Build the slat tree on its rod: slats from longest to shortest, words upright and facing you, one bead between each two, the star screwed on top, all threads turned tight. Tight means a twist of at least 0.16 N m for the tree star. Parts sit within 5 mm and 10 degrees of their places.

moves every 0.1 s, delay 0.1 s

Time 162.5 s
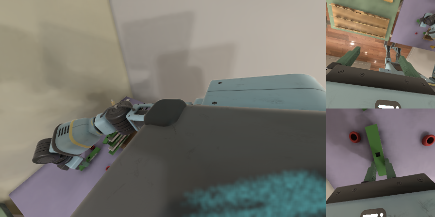C545 R396654302507599514591500459024e463577315 L393508187500600500545500589110e440482133 E437545

R502446506e503472524
R503441509499501500500e504468524
R505440513
R508441518
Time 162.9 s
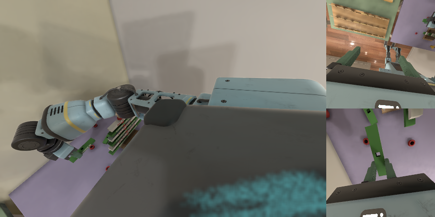C545 R397630305506599513591500458024e464566324 L393508187500600501545500589110e440482133 E437545

R511444521501500499500
R514445524502500499500
R517446525502500499500e515470522
R520448525501500499500e517471522
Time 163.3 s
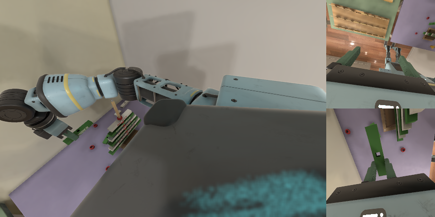C545 R402605315507599515591500457024e469554334 L393508187500600500545500589110e440482133 E437545

R523448524501500499500e520468521
R527449522500501499500e524462520
R529451519499502500500e528459519
R533462518e532464519
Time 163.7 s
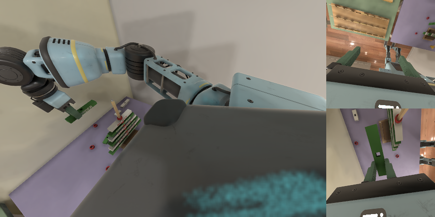C545 R412583325507599515590500457024e478539344 L393508187500600501545500589110e440482133 E437545

R537474518499502500500e534477520
R535488516e534492520
R530501513499501500500e529501517
R522507509
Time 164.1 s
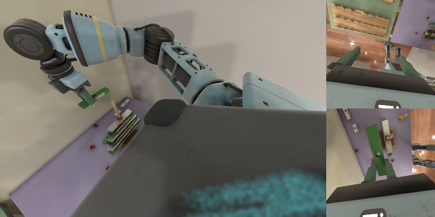C545 R427573332507599514589500455024e493529353 L393508187500600501545500589110e440482133 E437545

R514507505
R507504502
hold
hold
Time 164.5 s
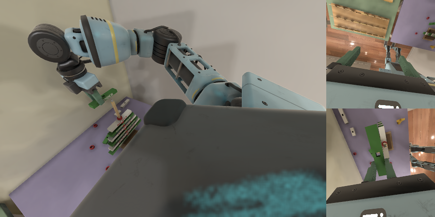C545 R433576334507599513589500454024e499531357 L393508187500600500545500589110e440482133 E437545

hold
R502500500
R504500500
R505500501
R506500501
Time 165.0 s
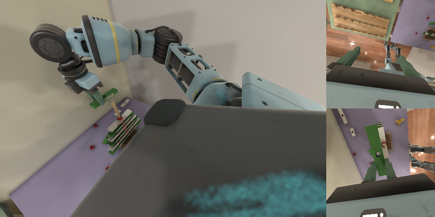C545 R434576334507599514589500454024e500531357 L393508187500600500545500589110e440482133 E437545

R506500500
R505500500
R505500500
R506500500
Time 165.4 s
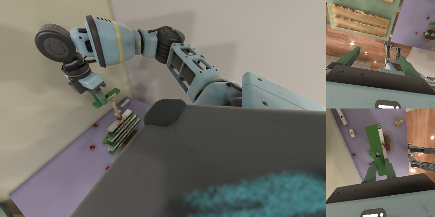C545 R436576334507599513589500454024e502531358 L393508187500600500545500589110e440482133 E437545

R506500500
R505500500499500500500
R504501500
R503503501
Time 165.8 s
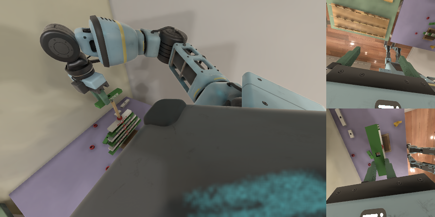C545 R439576334507599513589499454024e504531359 L393508187500600500545500589110e440482133 E437545

R502505500
R501506500
R500506500
R499505500
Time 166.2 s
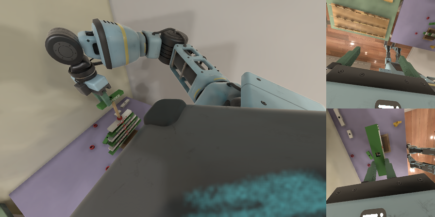C545 R440578334507599513589499454024e505532360 L393508187500600500545500589110e440482133 E437545

R500505500
R500506500
R500506500
R500505500
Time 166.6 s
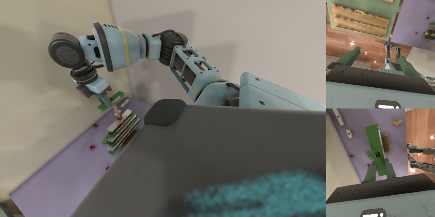C545 R439580334507599513589499454024e505534360 L393508187500600500545500589110e440482133 E437545

R500505500
R500505500
R500503500
R500501500
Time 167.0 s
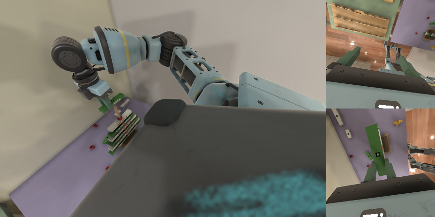C545 R440583334507599513589499454024e505535360 L393508187500600500545500589110e440482133 E437545

hold
hold
R500508500
R500518500
R500527500
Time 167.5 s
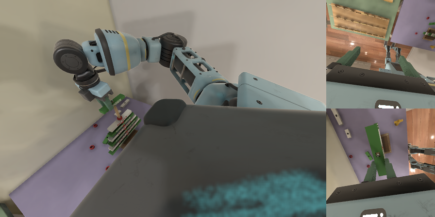C545 R439585334507599513589499454024e505535360 L393508187500600500545500589110e440482133 E437545

R500532501499500500500e501511502
R500532500e502509502
R500527500e500511501
R500522500500500501500e501510501
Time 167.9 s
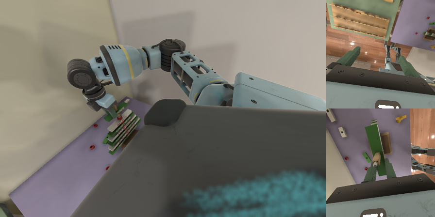C545 R440598334507599512589499454024e505540361 L393508187500600500545500589110e440482133 E437545

R500518500
R500511500
R500506500
R500503500
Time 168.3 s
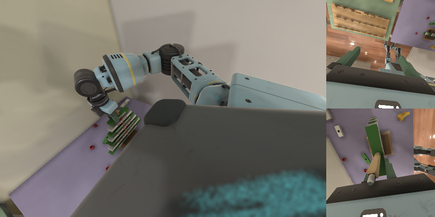C545 R440605334507599512589499455024e505543361 L393508187500600500545500589110e440482133 E437545

hold
hold
hold
R500500500500500500514
hold
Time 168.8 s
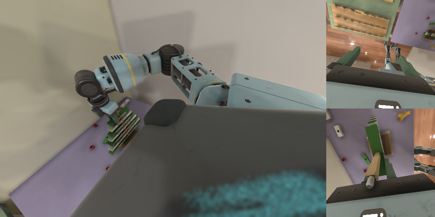C545 R440605334507599512589499455024e505544361 L393508187500600500545500589110e440482133 E437545

hold
hold
R498495495
R493487486
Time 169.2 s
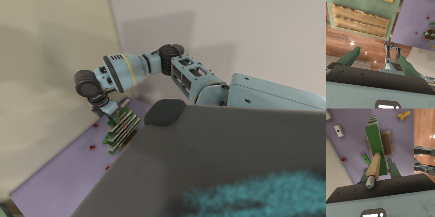C545 R440605334507599512589499455038e505544361 L393508187500600500545500589110e440482133 E437545

R488483477501499499500
R485483469503497498500
R487492468505495497500
R490508473508493497500e469496482
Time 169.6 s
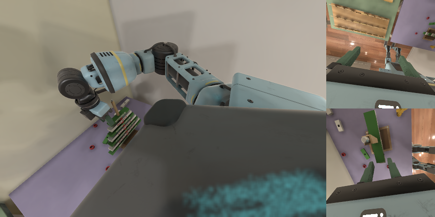C545 R435599325508599514590499456038e497541357 L393508187500600500545500589110e440482133 E437545

R493526476512490496500
R494540475517487494500
R494549473520485494500
R492549472520484496500
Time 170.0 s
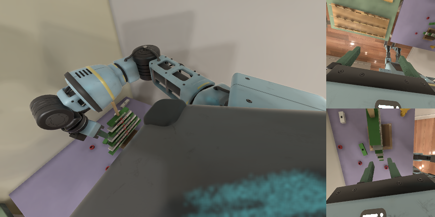C545 R431609314511594533595499470038e481543347 L393508187500600500545500589110e440482133 E437545

R492548473517486497500e462524457
R493548474513490498500e469526458
R495544479509493499500
R497538486505495500500
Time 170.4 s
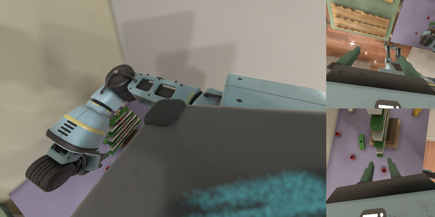C545 R428630302507581558599499490038e464554329 L393508187500600500545500589110e440482133 E437545

R498530493502498500500
R499521497501499500500
R500512499
R501505500
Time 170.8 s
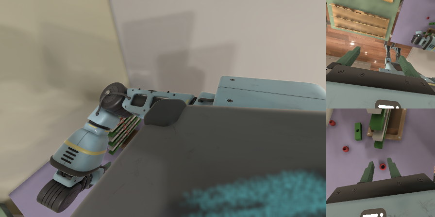C545 R427643298504578563600499494038e461563320 L393508187500600500545500589110e440482133 E437545

hold
hold
hold
R500507500
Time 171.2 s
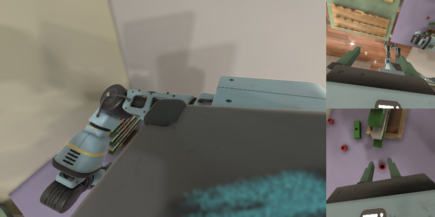C545 R428645298504578563600499495038e461564320 L393508187500600500545500589110e440482133 E437545

R500515500
R500519500
R500518500
R500515500
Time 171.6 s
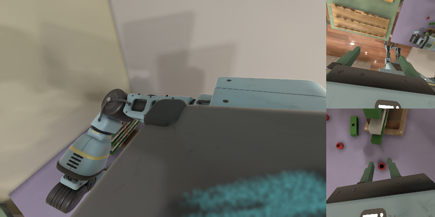C545 R427651298504578563600499494038e461567319 L393508187500600500545500589110e440482133 E437545

R500512500
R500508500
R500505500
hold
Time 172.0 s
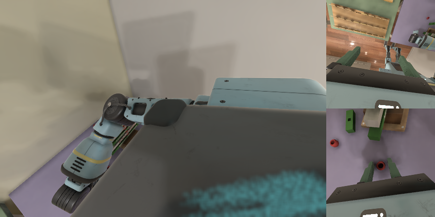C545 R427655298504578563600499495038e462571317 L393508187500600500545500589110e440482133 E437545

R500501500500500500474
hold
hold
hold
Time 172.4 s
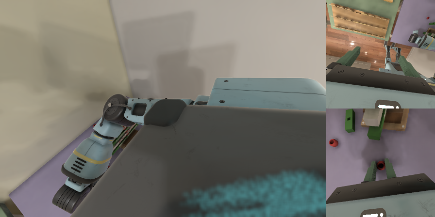C545 R427656298504578563600499494024e462571317 L393508187500600500545500589110e440482133 E437545

R500498500
R500487500e498488504
R499472501500499500500
R498456504500497500500
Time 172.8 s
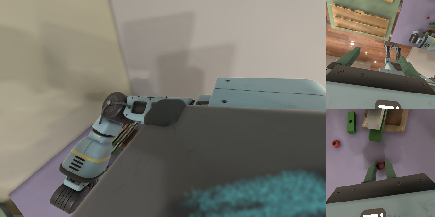C545 R428652298504578563600500495024e461569318 L393508187500600500545500589110e440482133 E437545

R497445508500494500500
R495441514500489500500
R492442519501485500500e511453523
R492443523501481500500
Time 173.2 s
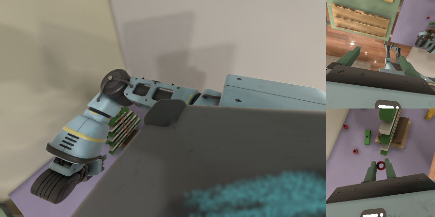C545 R426628302495578562600500508024e463554326 L393507187500600501545500589110e440482133 E437545

R493444525501478500500
R494445527501475500500
R496445529501473500500
R500447531500473500500e552464534
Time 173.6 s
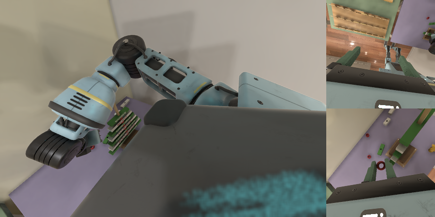C545 R423604314474577558591499542024e474534339 L393508187500600501545500589110e440482133 E437545

R503449532500474500500e559469532
R507451533500475500500
R510455535500477499500
R514463535500480499500
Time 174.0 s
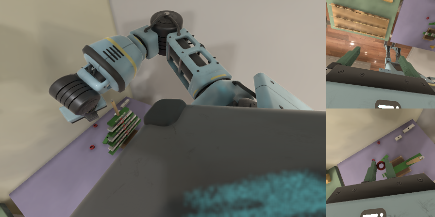C545 R424582328455578543569499573024e500521354 L393508187500600501545500589110e440482133 E437545

R516471533500483499500
R519485528500488499500
R520498524500492500500
R516506516500495500500
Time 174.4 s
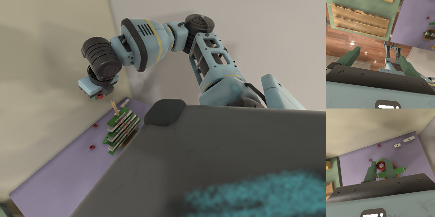C545 R432572341447579532551499586024e525524362 L393508187500600501545500589110e440482133 E437545

R511508509
R505506504
hold
hold
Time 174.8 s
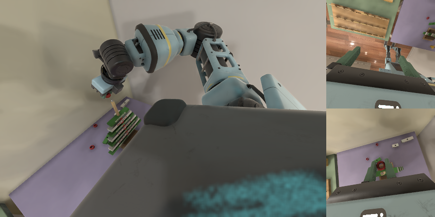C545 R436575345446579530548499588024e534528364 L393508187500600501545500589110e440482133 E437545

hold
R501500500
R502500498
R504499497
R504499497
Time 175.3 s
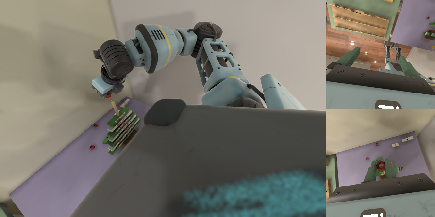C545 R437575345447579530548499588024e534528364 L393508187500600500545500589110e440482133 E437545

R505500497
R505500497
R505500497
R504500497500500499500
